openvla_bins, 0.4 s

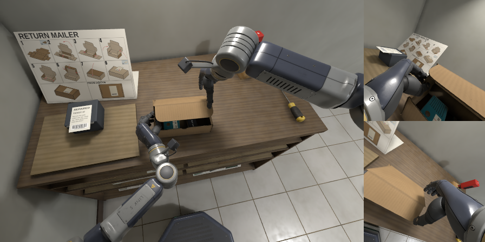R 82 -89 560, 1 65 76, -14 -75 65, 83, tips 15 -2 125, 21 96 125, 4 96 125, -12 96 122, -28 97 106. L -107 -18 636, 17 -63 76, 90 41 15, 2, tips 16 -37 124, 22 -56 127, 4 -53 125, -12 -46 121, -28 -49 110. Base. Camera 1473, 2 -50 -87

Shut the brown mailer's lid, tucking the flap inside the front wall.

93 144 140 126 131 132 221 128 128 128 128 128 128 128 128 128 128 128 128 128 128 128 128 128 128 128 128 128 1 128 128 128 128 128 128 128 128 128 128 128 128 128 128 128 128 128 128
